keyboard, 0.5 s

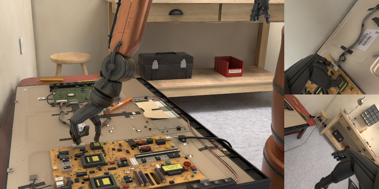R 429 104 1232, 0 100 0, -23 0 97, 81, tips 13 -10 103, 18 89 104, 3 90 105, -11 90 102. L -143 387 805, 9 99 8, 97 -11 22, 23, tips 12 -14 104, 13 -62 105, 5 -37 62, -9 -34 55. Camera 443, 0 31 95, 100 -1 0

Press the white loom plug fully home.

L> d4 r39 w2 z6 thumb 0 3 1 index 0 -6 1
